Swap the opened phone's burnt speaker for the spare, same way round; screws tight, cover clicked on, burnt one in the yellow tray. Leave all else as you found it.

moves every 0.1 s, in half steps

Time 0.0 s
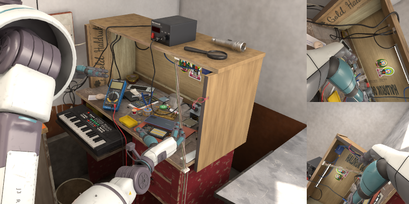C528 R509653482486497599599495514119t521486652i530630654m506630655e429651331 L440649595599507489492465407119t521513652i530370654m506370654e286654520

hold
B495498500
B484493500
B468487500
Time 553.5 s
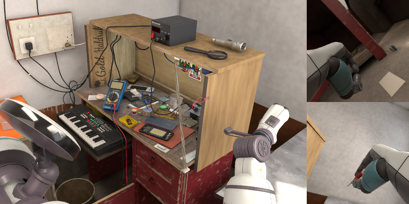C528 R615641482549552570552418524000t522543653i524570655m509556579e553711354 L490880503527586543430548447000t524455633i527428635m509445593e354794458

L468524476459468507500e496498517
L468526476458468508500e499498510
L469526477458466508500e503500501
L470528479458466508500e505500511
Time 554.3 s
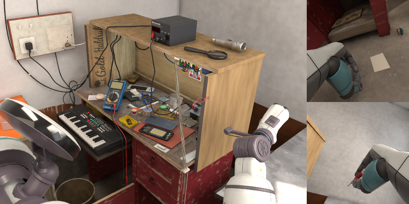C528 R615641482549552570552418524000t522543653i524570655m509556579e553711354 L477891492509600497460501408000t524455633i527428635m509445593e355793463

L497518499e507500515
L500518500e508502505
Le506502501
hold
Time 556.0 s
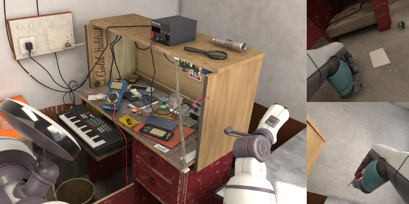C528 R615641482549552570552418524000t522543653i524570655m509556579e553711354 L476897493508600497461500408000t524455633i527428635m509445593e356794464

hold
L500504500
hold
L500502500
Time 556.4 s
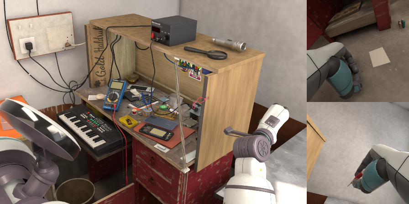C528 R615641482549552570552418524000t522543653i524570655m509556579e553711354 L476897493508600497461500408000t524455633i527428635m509445593e357794464

L500502500
L500504500
hold
L500502500
L500502500
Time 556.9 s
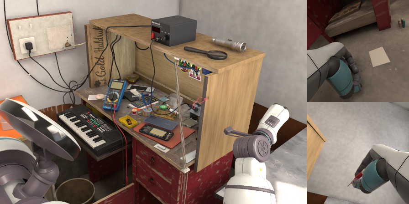C528 R615641482549552570552418524000t522543653i524570655m509556579e553711354 L476898493508600497461500408000t524455633i527428635m509445593e357794464

L500504500
hold
L500504500
L500500500
hold
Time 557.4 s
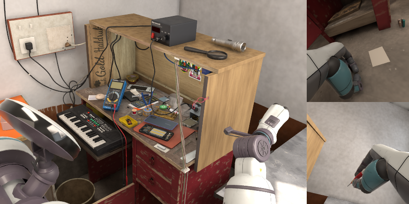C528 R615641482549552570552418524000t522543653i524570655m509556579e553711354 L476898493508600497461500408000t524455633i527428635m509445593e357794464

hold
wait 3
L507496500500498500500
L514490500
L521486499
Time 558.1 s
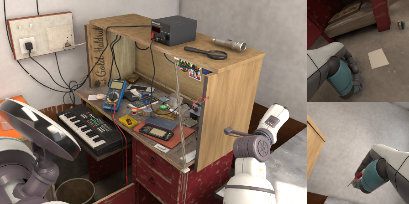C528 R615641482549552570552418524000t522543653i524570655m509556579e553711354 L478897493508600497461500408000t524455633i527428635m509445593e358794464

L518488498
L512494497
L506500498
hold
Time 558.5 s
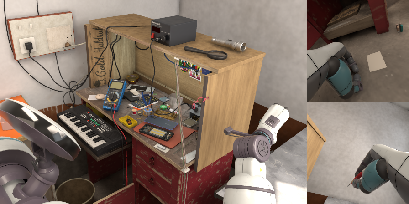C528 R615641482549552570552418524000t522543653i524570655m509556579e553711354 L480896492508600497461500408000t524455633i527428635m509445593e360794463

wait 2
L500502500
L500504500
L502506499
L502508499
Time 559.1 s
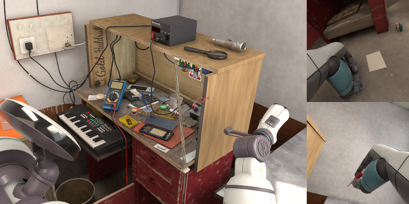C528 R615641482549552570552418524000t522543653i524570655m509556579e553711354 L480897492508600497461500408000t524455633i527428635m509445593e361794463

hold
L500504500
L500504500
hold
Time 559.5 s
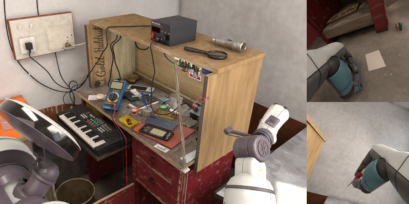C528 R615641482549552570552418524000t522543653i524570655m509556579e553711354 L480898492508600497461500408000t524455633i527428635m509445593e361794463

L500502500
L500502500
L500504500
L498504501
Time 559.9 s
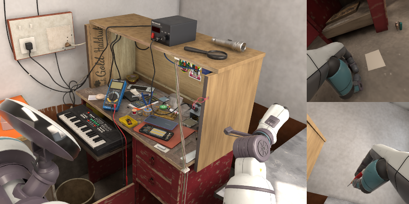C528 R615641482549552570552418524000t522543653i524570655m509556579e553711354 L480899492508600497461500408000t524455633i527428635m509445593e362794463

L500500500
hold
L500500500
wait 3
L498500501499500498500
L497500502
hold
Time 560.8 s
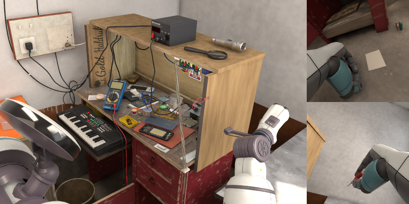C528 R615641482549552570552418524000t522543653i524570655m509556579e553711354 L480899492508600496461500408000t524455633i527428635m509445593e361794463

hold
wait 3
Rt500509498 L503500501
hold
hold
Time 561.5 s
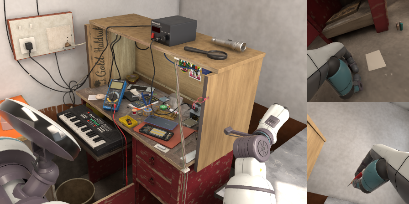C528 R615641482549552570552418524000t521543653i524570655m509556579e553711354 L480898492509600496461500408000t524455633i527428635m509445593e361794463

hold
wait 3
Lt500497500i501503500
Lt500495500i501505500
hold
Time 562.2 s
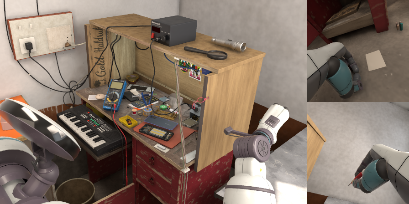C528 R615641482549552570552418524000t521543653i524570655m509556579e553711354 L480898492508600496461500408000t524453633i528431635m509445593e361794463

Lt500496500i500504500
Lt500500499i500501499m500500499
Lt500498498i500503498m500500496
hold
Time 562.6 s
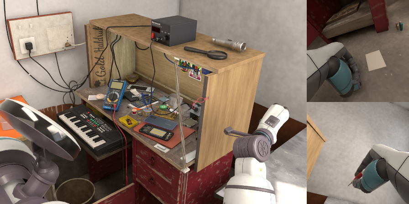C528 R615641482549552570552418524000t521543653i524570655m509556579e553711354 L480898492508600496461500408000t524451633i528433635m509445591e361794463

Lm500500496
Lm500500496
Rt502509497 Lm500500496
Lm500500496
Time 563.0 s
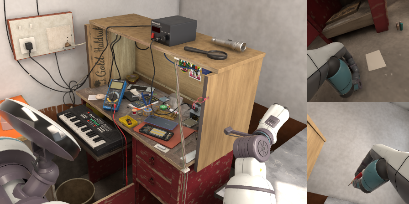C528 R615641482549552570552418524000t521543653i524570655m509556579e553711354 L480899492508600496461500408000t524450632i528434635m509445586e361794463

hold
L502498499
L502494499
L500490500
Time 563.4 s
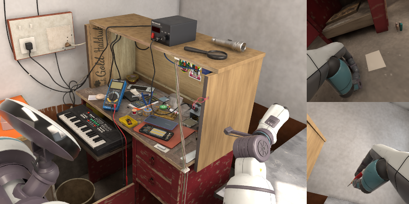C528 R615641482549552570552418524000t521543653i524570655m509556579e553711354 L480898492509600496461500408000t524450632i528434635m509445584e361794463

L496488501
L491488501
L487490502
L482490502
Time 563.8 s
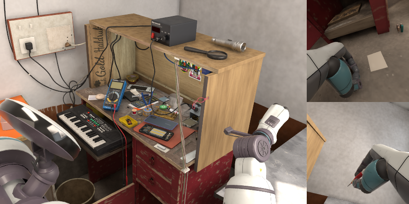C528 R615641482549552570552418524000t521543653i524570655m509556579e553711354 L479896493508600496461500408000t524450632i528434635m509445584e358794463

L485492503
L491496504
hold
hold
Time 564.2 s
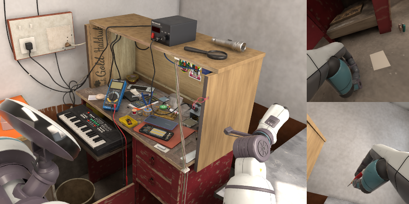C528 R615641482549552570552418524000t521543653i524570655m509556579e553711354 L477895493508600496461500408000t524450632i528434635m509445584e356794463

hold
L492486495
L485470491
L479462490
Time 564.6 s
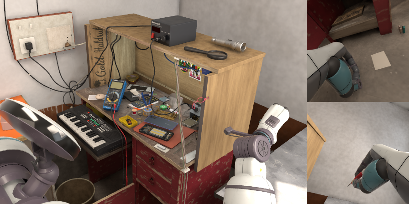C528 R615641482549552570552418524000t521543653i524570655m509556579e553711354 L475892492509600496461500408000t524450632i528434635m509445584e353793463

L482462490e467494505
L482462490498502501500
L482466490
L488478493
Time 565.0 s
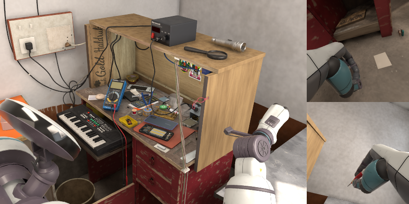C528 R615641482549552570552418524000t521543653i524570655m509556579e553711354 L471884490508600496461499408000t524450632i528434635m509445584e347792464

hold
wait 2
R500500500
L500496500
R500502500e496498498 L500492500e502492499
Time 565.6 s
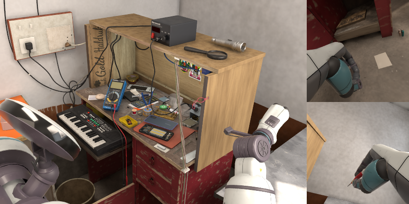C528 R615641482549552570552418524000t521543653i524570655m509556579e553711354 L471883490508600496461499408000t524450632i528434635m509445584e346792464

Re494494494 L500486500e502486499
R500500500e490490492 L500480500502500499500e502480499
R500504500e489488490 L500476500e502476499
Re486486490 L501472502e502470499
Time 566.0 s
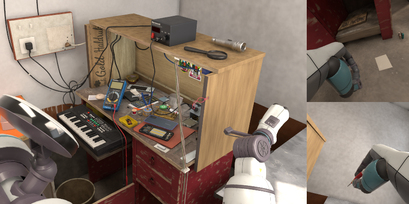C528 R615641482549552570552418524000t521543653i524570655m509556579e552709352 L471879490509600496461500408000t524450632i528434635m509445584e346788463

Re483484489 L503468501e503466498
Re483482489 L500464500e503460498
Re481478489 L500460500e502456499
Re480476487 L500458500e502454499
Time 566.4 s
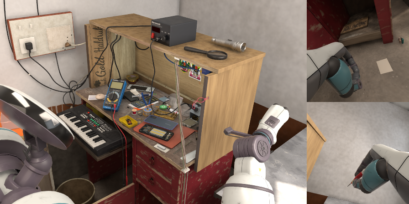C528 R615641482549552570552418524000t521543653i524570655m509556579e548705350 L471871490509600496461500408000t524450632i528434635m509445584e346780463

Re478476488 L500456500e502452499
Re479476490 L500454500e501452497
Re479476490 L500452500e501452497
Re479476490 L500454500e502452499
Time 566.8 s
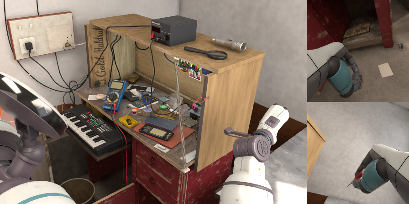C528 R615641482549552570552418524000t521543653i524570655m509556579e544700348 L471863490509600496461500408000t524450632i528434635m509445584e346771463

Re477476491 L500454500e502452499
Re478476493 L500456500e503452498
R500500500e478476493 L500458500e503452498
Re478474493 L500462500e503452498
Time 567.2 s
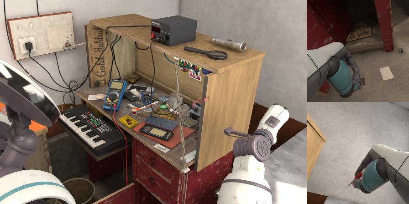C528 R615641482549552570552418524000t521543653i524570655m509556579e539695346 L471854490509600496461500408000t524450632i528434635m509445584e347761462

Re481476493 L499464498e503456498
R498500501e485480495 L499468498e502464499
R500500500e488484496 L499472498e500470500
R500498500e489486498 L499476498e500476500
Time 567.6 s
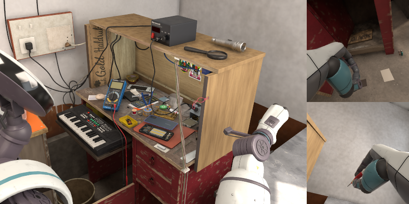C528 R615641482549552570552418524000t521543653i524570655m509556579e536691345 L471846490509600496461500408000t524450632i528434635m509445584e347753462

Re492488498 L499480498e502480499
L499486498e502486499
L500492500e502492499
hold
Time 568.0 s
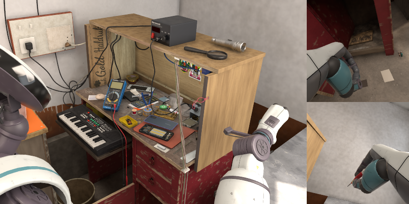C528 R615641482549552570552418524000t521543653i524570655m509556579e535690345 L471843490508600496461500408000t524450632i528434635m509445584e347750462

hold
L500498500
hold
L500496500e501498487
R500500500 L501492502e502496477
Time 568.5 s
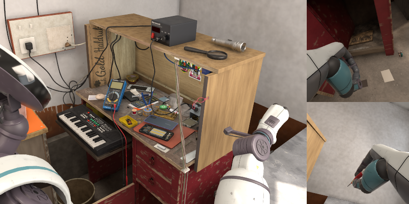C528 R615641482549552570552418524000t521543653i524570655m509556579e535689345 L471843490508600496461500408000t524450632i528434635m509445584e347749461

L500488500e503494472
Re493494500 L499484503e503490472
R500500500t503509498e492492498 L500482500e503486472
Re490490499 L502478499e504482473
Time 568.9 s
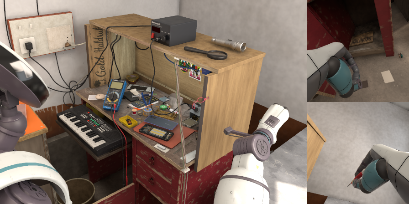C528 R615641482549552570552418524000t521543653i524570655m509556579e533688345 L471840490508600496461500408000t524450632i528434635m509445584e347747455

Re489488498 L500476500e504478476
Re487486499 L501470502e505476475
R500502500e487486499 L500468500e505474475
Re484484498 L500466500e504470476
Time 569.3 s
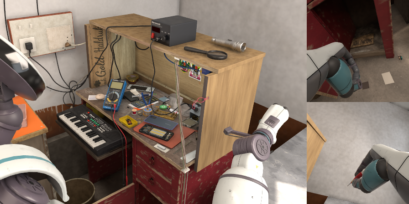C528 R615641482549552570552418524000t522543653i524570655m509556579e531685344 L471835490508600496461500408000t524450632i528434635m509445584e348743450

Re484482498 L500464500e505468478
Re483482499 L502462499e505466475
Re483482499 L500460500e506464477
Re481480500 L501456502e505462478
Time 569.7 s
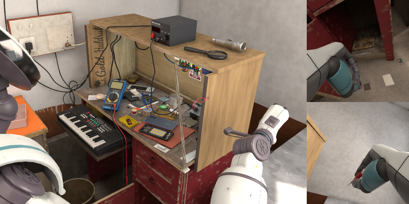C528 R615641482549552570552418524000t522543653i524570655m509556579e527682344 L471827490508600496461500408000t524450632i528434635m509445584e349736446

Re481480500 L500456500e505460478
Re481480500 L501456497e505460478
Re481480500 L500454500e504460481
R500502500e482480502 L501450502e504460481
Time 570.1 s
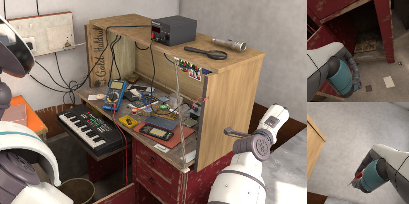C528 R615641482549552570552418524000t522543653i524570655m509556579e524677344 L471818490509600496461500408000t524450632i528434635m509445584e349727442

Re481480503 L500450500e505460478
Re481478503 L501450502e505458478
Re481478503 L501450502e504458481
Re479478504 L502454499e505458482
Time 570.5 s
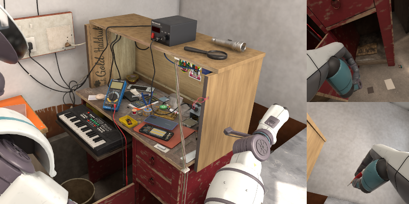C528 R615641482549552570552418524000t522543653i524570655m509556579e520673345 L472806491509600496461500408000t524450632i528434635m509445584e350719437

Rt501509497e479478504 L500458500e506458484
Re480476506 L501456502e506456484
Re477476505 L500454500e506456484
Re478474507 L500454500e506454484
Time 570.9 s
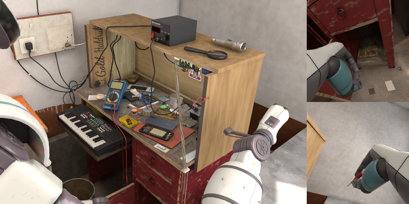C528 R615642482549552570552418524000t522543653i524570655m509556579e515668346 L472798491509600496461500408000t524450632i528434635m509445584e351710434

Re477472508 L500456500e506454484
Re477472508 L500458500e508452483
Re475470509 L501458502e509452485
Re474468512 L501458502e510452486
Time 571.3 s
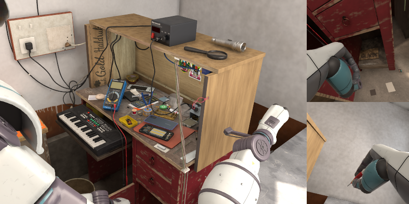C528 R615642482549552570552418524000t522543653i524570655m509556579e511662347 L472789491509600496461500408000t524450632i528434635m509445584e353701431

R500500500e474466512 L500462500e508450487
Re473466513 L500466500e510450489
R500498500e477468512 L500470500e508456487
Re480474510 L499472498e507464486
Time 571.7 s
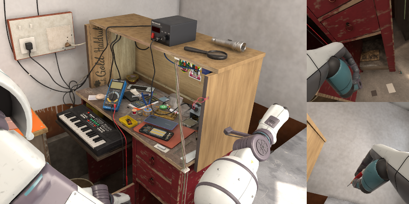C528 R615641482549552570551418524000t522543653i524570655m509556579e505656350 L472781491509600496461500408000t524450632i528434635m509445584e355691429

Re485478510 L499474498e506470484
R500496500e487480509 L499478498e505474485
Re490480507 L500482500e506478487
L499486498e506482487
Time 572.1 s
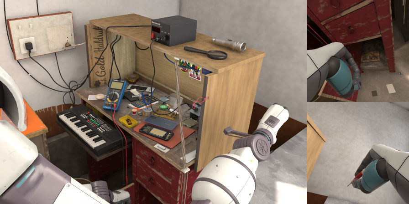C528 R615642482549552570552418524000t522543653i524570655m509556579e502651352 L472776491509600496461500408000t524450632i528434635m509445584e356685426

R501496502 L498490497e506486484
R500494500 L499492498e506490484
L497496499e506494487
L497498499
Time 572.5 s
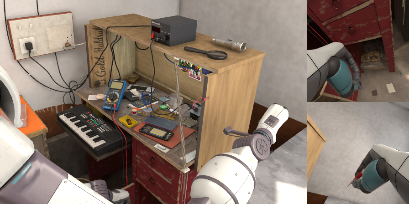C528 R615642482549552570552418525000t522543653i524570655m509556579e501650352 L471775490508600496461500408000t524450632i528434635m509445584e357683423

L500500500
hold
hold
hold
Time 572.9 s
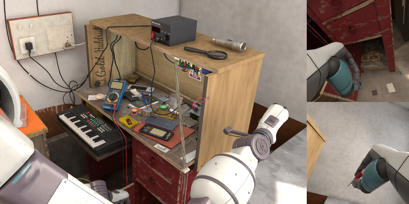C528 R615641482549552570552418525000t522543653i524570655m509556579e501650352 L471776490508600496461500408000t524450632i528434635m509445584e357683422

R466502477500496500500 L503464501500502500500e478502524
R429506453501492502500 L504432499500506500500e453504552
R409508437503492501500 L504412499500508500500e444504575
R408506438502490499500 L502414496500508500500e449500583
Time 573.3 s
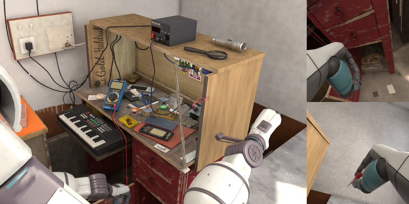C528 R604643475547552572551418526000t522543653i524570655m509556579e497653340 L471765490508600496458500409000t524450632i528434635m509445584e350683431

R408510443502490499500 L503416498498508501500e454496592
R411510443501490502500t500509498 L504416499498508501500e463490598
R410516442501490502500 L505418497498508501500e471490588
R410508439503488501500 L505416497498508501500e483490561
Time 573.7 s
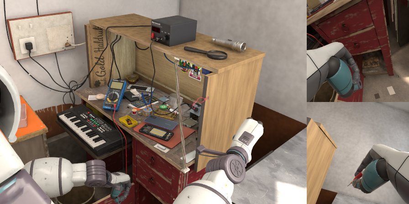C528 R587645465543552574550418529000t521543653i524570655m509556579e487657322 L472750489508600496454500411000t524450632i528434635m509445584e342682448

R409510440501488502500 L505416497498510501500
R410508442501490502500 L506414498498510501500
R414516444500490500500 L503416498498508501500
R415524453500488500500 L503418498498508501500
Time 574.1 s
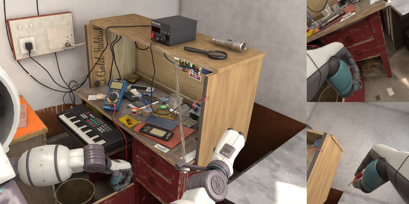C528 R566648452536552578548418532000t521543653i524570655m509556579e476658305 L473731489507600495448500415000t524450632i528434635m509445584e340681454

R424538468503486501500 L504416499500508500500e506496527
R433558484503484501500 L506416501500508500500e508494531
R442578499501482502500 L506418498500508500500e513496527
R446586509501480502500 L508418497498508501500e518496524
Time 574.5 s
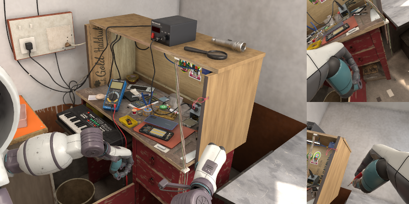C528 R552658448528551581544418536000t521543653i524570655m509556579e468658297 L474714488508600495443501418000t524450632i528434635m509445584e341680459

R448594512501480502500 L509420496499508503500e524496522
R448592512501480502500 L514420496501508502500e532494524
R449590514501480502500 L522422493500512500500
R450590518501480502500 L528426491498514501500
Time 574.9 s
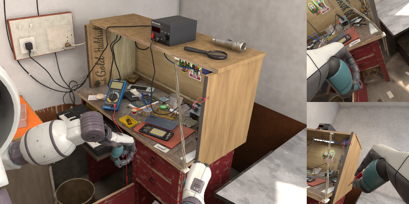C528 R540677450517550585540418541000t521543653i524570655m509556579e465660298 L476698487507600495438500422000t524450632i528434635m509445584e346679463

R457574530501482502500 L536428489498516501500
R468556542501486502500 L541432486498518501500
R480532558 L544434483500520500500
R488516570498496501500 L546440482500518500500
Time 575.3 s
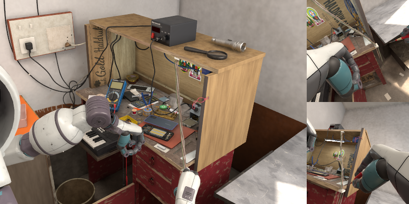C528 R533690459508549587536418543000t521543653i524570655m509556579e467663305 L484684484506600494429500430000t524450632i528434635m509445584e357677469

R492504579 L541454478500514500500e553488523
R496500581 L536472472498510501500e540484532
R494498583 L531492468e527484535
R495496584 L529500467e523490516
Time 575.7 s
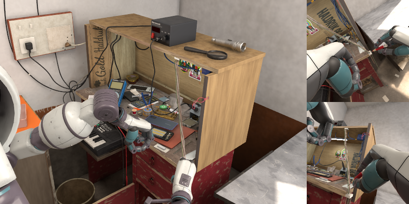C528 R532690473507550587536418544000t521543653i524570655m509556579e470667319 L491677480505600494424500435000t524450632i528434635m509445584e367674474

R494500583 L525508465499500498500e521498496
R496496579 L524506463e519498500
R498498549 L515504476e513496508
R500498519 Le504496507
